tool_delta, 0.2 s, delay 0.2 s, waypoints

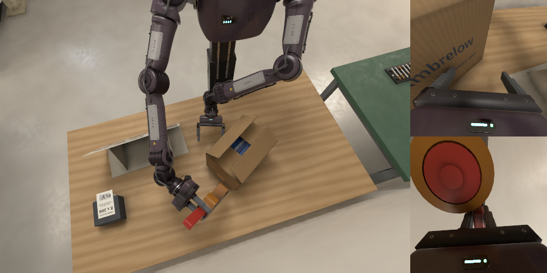R -22 797 29, 76 0 -65, 54 -57 62, 22. L 2 970 387, -4 64 -76, -100 0 5, 108. Base. Camera 1069, -2 92 38, 100 3 0

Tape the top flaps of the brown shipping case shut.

R500500501499501500478 L517467520499500501501 B500500500
